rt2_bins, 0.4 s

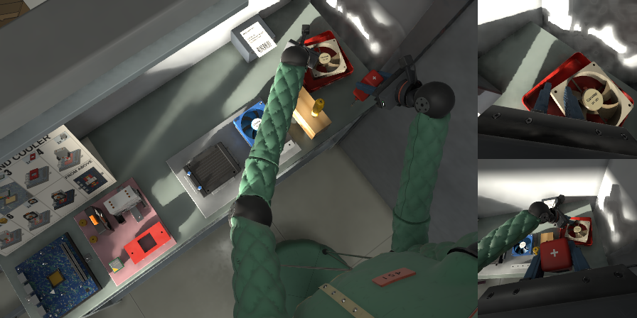R 552 -373 1112, 72 16 -67, 21 -98 -1, 42. L 811 -390 857, 35 -57 -74, -86 -52 -1, 25. Base. Camera 330 166 2135, 19 -12 -97, -50 -87 0

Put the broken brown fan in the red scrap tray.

0 128 128 128 128 128 128 182 128 128 112 128 128 128 255 128 128 128
